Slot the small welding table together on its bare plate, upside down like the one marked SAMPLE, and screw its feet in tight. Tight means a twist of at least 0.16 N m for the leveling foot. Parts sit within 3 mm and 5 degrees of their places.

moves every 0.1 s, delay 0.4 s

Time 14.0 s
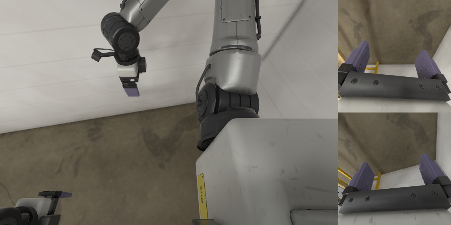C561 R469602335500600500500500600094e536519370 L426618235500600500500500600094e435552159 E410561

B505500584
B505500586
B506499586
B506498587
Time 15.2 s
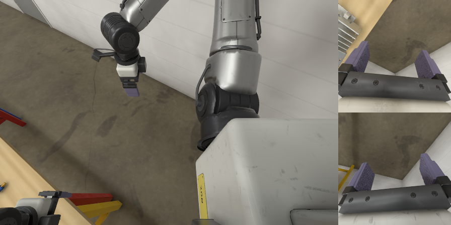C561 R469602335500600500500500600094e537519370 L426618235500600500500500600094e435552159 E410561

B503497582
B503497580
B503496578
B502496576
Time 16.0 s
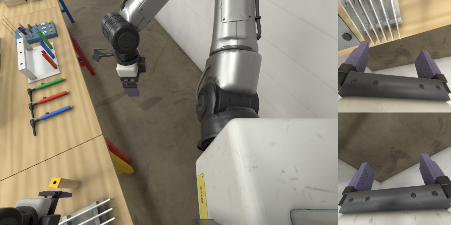C561 R469602335500600500500500600094e532519370 L426618235500600500500500600094e437552156 E410561

B501498561
B501498558
B500498554
B500498550
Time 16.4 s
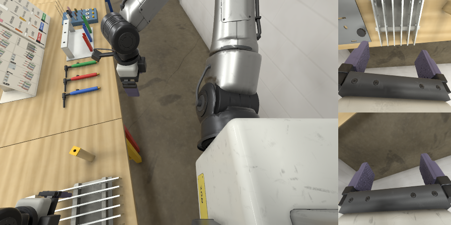C561 R469602335500600500500500600094e535519370 L426618235500600500500500600094e436552158 E410561

B500498546
B500498542
B500499537
B500499533
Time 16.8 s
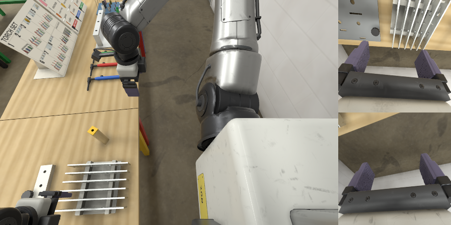C561 R469602335500600500500500600094e535519370 L426618235500600500500500600094e436552158 E410561

B500500529
B500500525
B500499520
B500499515
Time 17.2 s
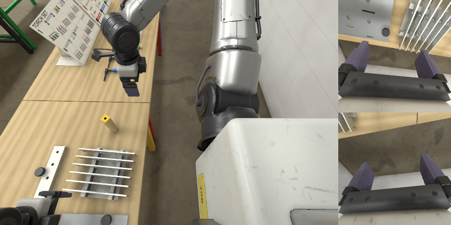C561 R469602335500600500500500600094e534519370 L426618235500600500500500600094e437552157 E410561

B500500510
hold
hold
hold
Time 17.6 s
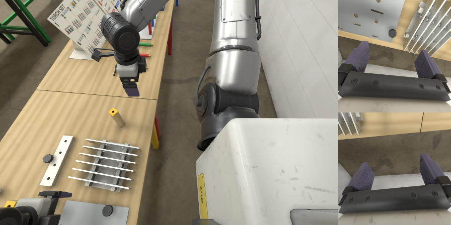C561 R469602335500600500500500600094e533519370 L426618235500600500500500600094e437552157 E410561

hold
hold
hold
E505500
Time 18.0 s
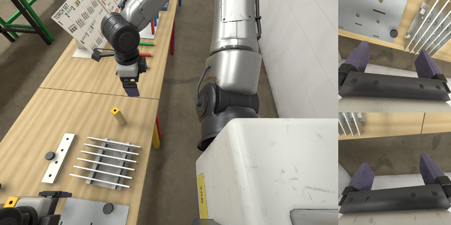C561 R469602335500600500500500600094e532519370 L426618235500600500500500600094e437552156 E410561

E521500
E546500
E575499
E602499
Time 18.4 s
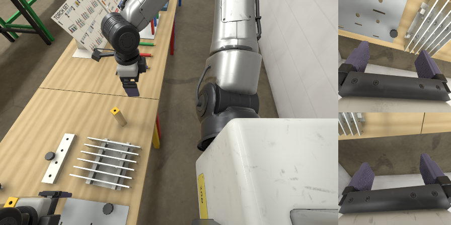C561 R469602335500600500500500600094e532519370 L426618235500600500501500600094e437552156 E410561

E627499
E647499
E661499
E669499
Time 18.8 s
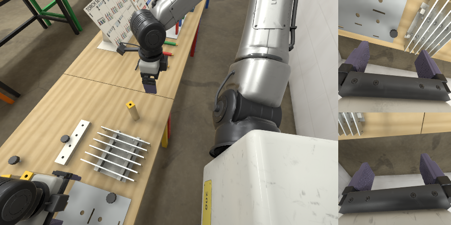C561 R491602339500600500521500598094e560519360 L428618250500600500521500598094e423552171 E422561

E672499
E667499
E656499
E639499
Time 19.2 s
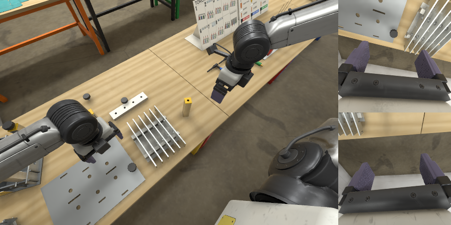C561 R555602323500600500575500566094e624519299 L452618288500600500575500566094e401552227 E458561

E617499
E590500
E561500
hold
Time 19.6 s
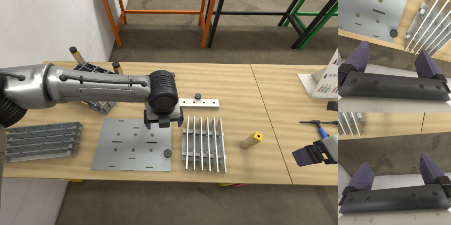C561 R600602264500600500600500501094e637519201 L500618304500600500600500501094e421552292 E499560

hold
hold
hold
hold
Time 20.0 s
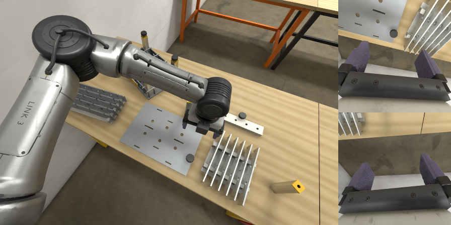C560 R605602223500600500593500464094e615519151 L526618299500600500593500464094e449552316 E521560

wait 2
R509500513 L498513495500501500462
R519500527 L495527490500502500500
R523500533 L494536487500503500500
R522500532 L493539486500503500500
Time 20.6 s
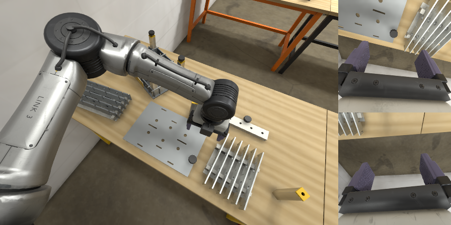C560 R604602220500600500592500461094e612519148 L528618298500600500592500461094e452552318 E523560

R522500532e511503530 L492542485500504500500e505521501
R522500532e508500531 L492542485500504500500
R522500533e506499531 L493540485500503500500
R523500532e504500532 L493539485500503500500
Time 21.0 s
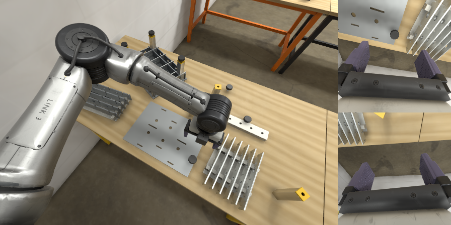C560 R612602231500600500592500461094e618523155 L526629294500600500591500458093e452557319 E523560

R523500532 L493533487500503500500
R522500532 L495525491500502500500
R522500533 L498513496
R521500530 L500504499
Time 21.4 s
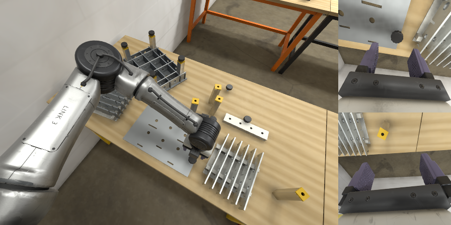C560 R621603245500600499592500461094e622523169 L523647287500600500588500453057e455567319 E523560

R513500519 L500500500
hold
hold
hold
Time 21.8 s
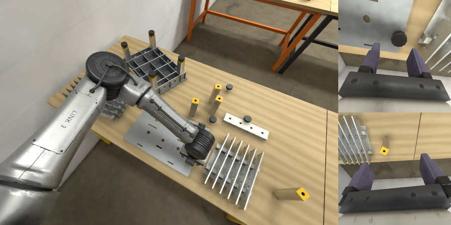C560 R631602259500600499592500461094e623524183 L522656284500600500587500451056e457574318 E523560

hold
L505513501
L510525502
L508526501
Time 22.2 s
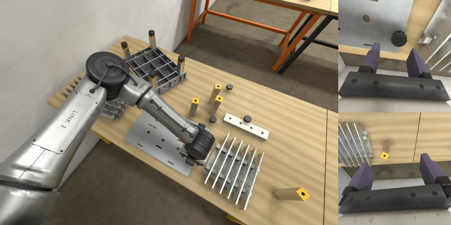C560 R633603262500600500592500461094e623524188 L521656284500600500587500451056e457575318 E523560

L503519500
L500514500
L499510500e502503499
L500507500
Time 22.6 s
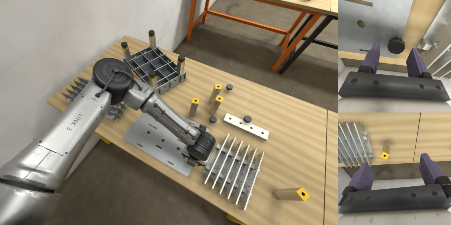C560 R633602262500600500592500461094e623524188 L524663284499600500587501451056e459579317 E523560

L501505501
hold
hold
L500500500500500500460
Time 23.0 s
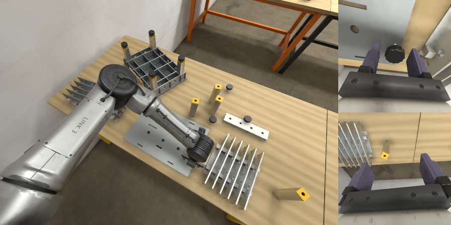C560 R633603262500600500592500461094e623524188 L524668284500600500587500451056e460583316 E523560

L500500500500500500460
L500500500500500500460
L500500500500500500460
L500500500500500500460
hold
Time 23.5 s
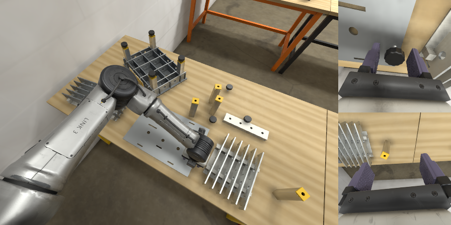C560 R633603262500600500592500461094e623524188 L524670284500600500587500451056e461583316 E523560

hold
hold
L499485502
L498470507
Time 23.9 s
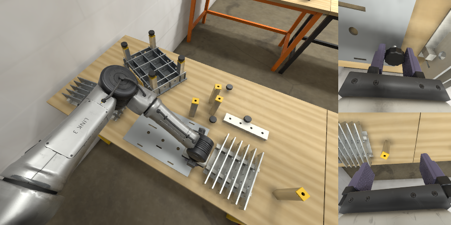C560 R633603262500600500592500461094e623524188 L524670284500600500587500451036e461584316 E523560

L496467522
L494472535
L493478543e479482506
L492481546e479484505
L492483546e480487504
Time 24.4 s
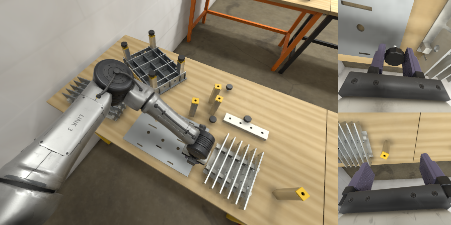C560 R633603262500600500592500461094e623524188 L524662287500600500587500451036e459580317 E523560

L492483546e480490504
L492483547e485491502
L492483547e485493502
L492483546e489494501
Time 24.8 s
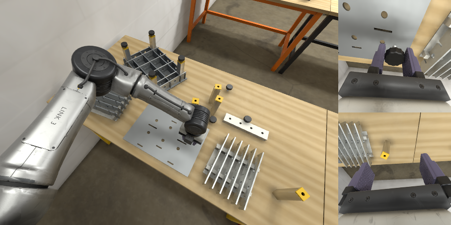C560 R633603262500600500592500461094e623524188 L521652305500600500587500451036e450572320 E523560

L492486546e492495500
R500500500e499503499 L492494546e496502500
Re499498501 L492503545e500508500
Re500496502 L493519540e506516500
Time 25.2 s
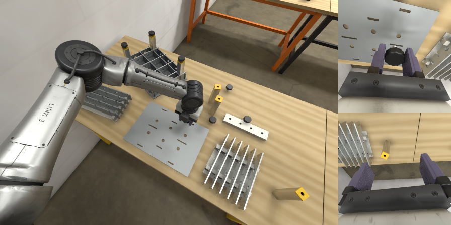C560 R633604262500600500592500461094e623525188 L517646325500600500587500451036e442569321 E523560

L495535533e509527498
L495541527e513529497
L496542525e515529495
L497535522e513526494
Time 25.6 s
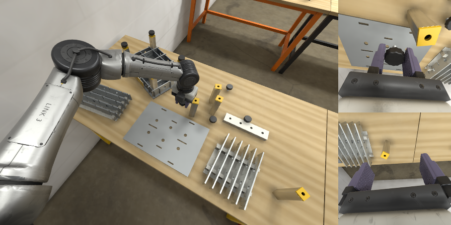C560 R633602262500600500592500461094e623524188 L514644345500600500587500451036e441568321 E523560

L498527516e513521495
L499521509
L500517503
L501513500
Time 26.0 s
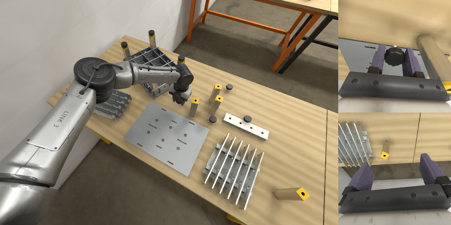C560 R633602262500600500592500461094e623524188 L511660357500600500587500451036e446580320 E523560

L501508499
L500505499
L500504500
L500503500
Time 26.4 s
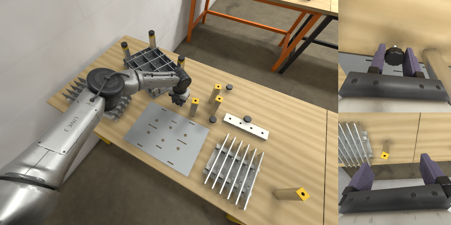C560 R633602262500600500592500461094e623524188 L511669360500600500587500451036e450588318 E523560

L500502500
hold
hold
L500501500500500500519
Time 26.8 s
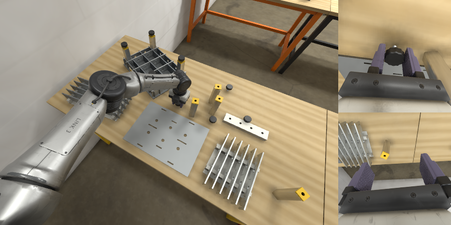C560 R633602262500600500592500461094e623524188 L511671360500600500587500451036e451590317 E523560

hold
hold
hold
hold
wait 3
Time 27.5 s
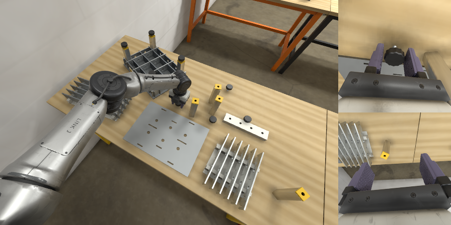C560 R633602262500600500592500461094e623524188 L511672360500600500587500451047e451590317 E523560

L499482500
L497465500500501500462
L487458500500505500500e475469509
L475462498500509500500e464469508
L461472497500513500500e455475506
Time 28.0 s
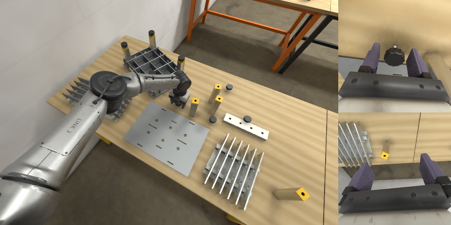C560 R633602262500600500592500461094e623524188 L511671360500600500587500451055e451590317 E523560

L451484496499517500500e449482502
L447489495499519500500
L447490495499519500500
L446493496499519500500
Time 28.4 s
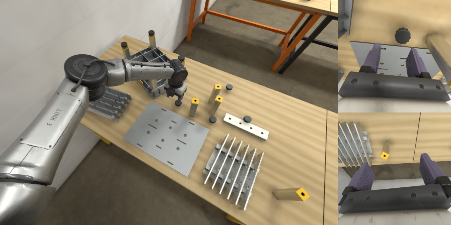C560 R633602262500600500592500461094e623524188 L504654360500600501582501443049e441578321 E523560

L446496496500519500500
L446500495500519500500e455494488
L446502495499519501500
L447503496499519501500
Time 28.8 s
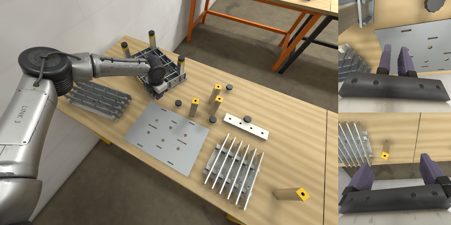C560 R633603262500600500592500461094e623524188 L481649358500600500564500423017e419572320 E523560

L446504496500519500500
L446504495500519500500
L446503495500519500500
L447503496500519500500e466498478
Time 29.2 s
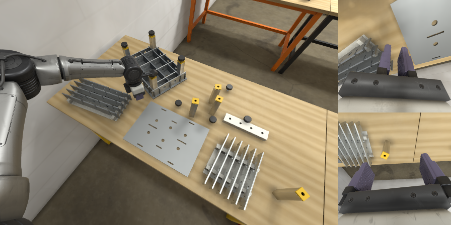C560 R633603262500600500592500461094e623524188 L458649356500600500539500408017e398570315 E523560

L447503496500518500500
L447503496500519501500
R500500500 L446504496500519501500
L446504496500519500500
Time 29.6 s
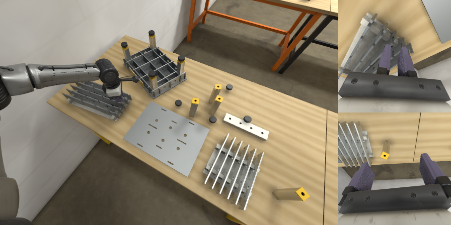C560 R633603262500600500592500461094e623524188 L435651354501600500511500401017e381571306 E523560

L448503496500518500500
L457502497500515500500
L468502498500512500500
L483501499
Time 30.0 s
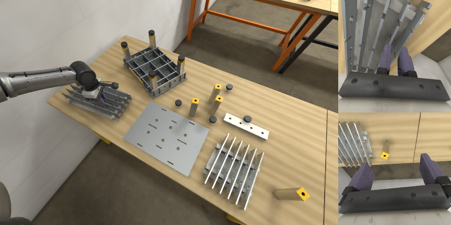C560 R633602262500600500592500461094e623524188 L411652352500600500483500401017e367571295 E523560

L495500499500502501500
L500500500
L501500501500500500500
hold
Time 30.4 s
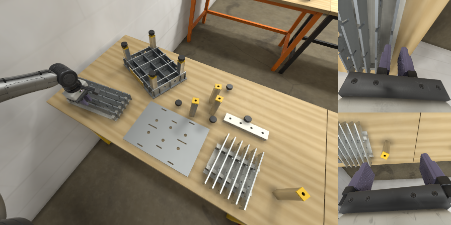C560 R633602262500600500592500461094e623524188 L395653351500600500463500407017e359572286 E523560

hold
hold
L496511508e507499509
L493522515
L494526512
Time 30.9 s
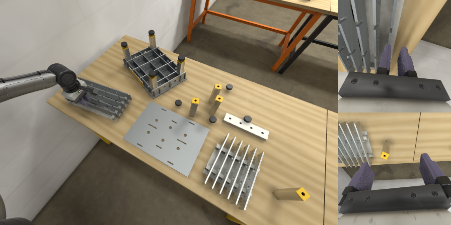C560 R633602262500600500592500461094e623524188 L394653351500600500463500407017e359572286 E523560

L498524504
L499519499
L500514499
L500509500
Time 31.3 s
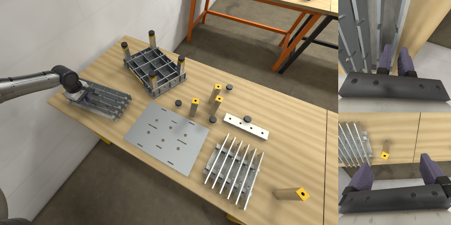C560 R633603262500600500592500461094e623524188 L393659355500600500463500407017e362573289 E523560

L500506501
L500504500
hold
L500500500
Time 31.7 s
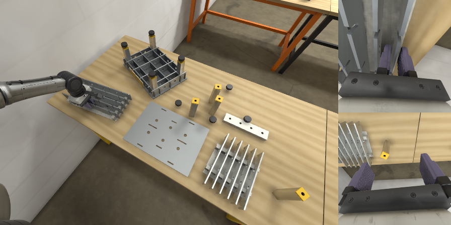C560 R633603262500600500592500461094e623524188 L392667355500600500463500407017e365576292 E523560

L500499500500500500482
hold
L500500500
hold
hold
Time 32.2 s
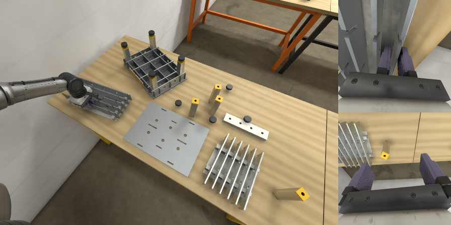C560 R633603262500600500592500461094e623524188 L392668355500600500463500407017e366576293 E523560

hold
hold
hold
L500484500
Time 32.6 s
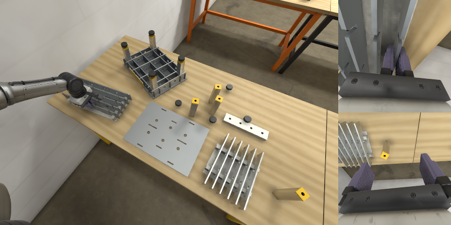C560 R633603262500600500592500461094e623524188 L392668355500600500463500407005e365576293 E523560

L500466500
L503453500
L510451498
L527466492500501500500e495490496
L542485486500502500500e504493506
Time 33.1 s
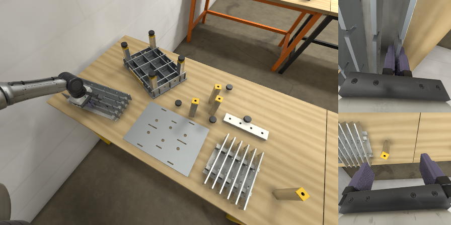C560 R633603262500600500592500461094e623524188 L392666355500600500463500407005e365576292 E523560

L550496482e509496511
L550499482500502499500
L549500483500503499500
L549500483
